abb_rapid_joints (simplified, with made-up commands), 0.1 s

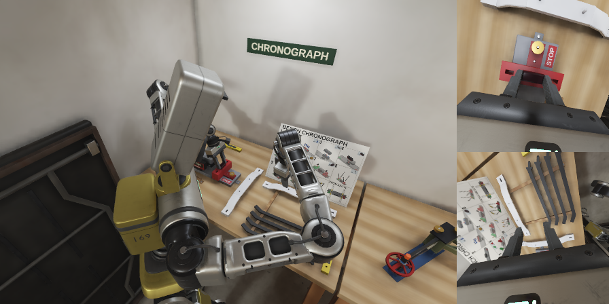R joints 97 15 -75 96 -94 97 139, 438 16 294, 24 13 -96, -82 -50 -27, 42. L joints 10 117 -52 122 120 -29 -56, 282 410 82, 23 -26 -94, -77 -64 -1, 43. Torso joints 433. Base. Camera 63 -502 886, 22 76 -61, 96 -28 -1
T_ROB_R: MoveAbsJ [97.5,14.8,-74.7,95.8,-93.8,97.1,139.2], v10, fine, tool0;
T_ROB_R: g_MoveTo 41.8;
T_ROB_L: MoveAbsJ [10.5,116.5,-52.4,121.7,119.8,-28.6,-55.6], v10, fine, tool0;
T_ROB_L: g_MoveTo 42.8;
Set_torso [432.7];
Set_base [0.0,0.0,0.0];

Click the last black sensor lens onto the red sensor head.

T_ROB_R: MoveAbsJ [97.6,14.2,-74.8,94.6,-93.7,97.2,138.7], v50, fine, tool0;
T_ROB_L: MoveAbsJ [7.8,113.8,-51.3,120.3,117.2,-27.4,-53.9], v150, fine, tool0;
T_ROB_L: g_MoveTo 32.8;
Set_torso [430.9];
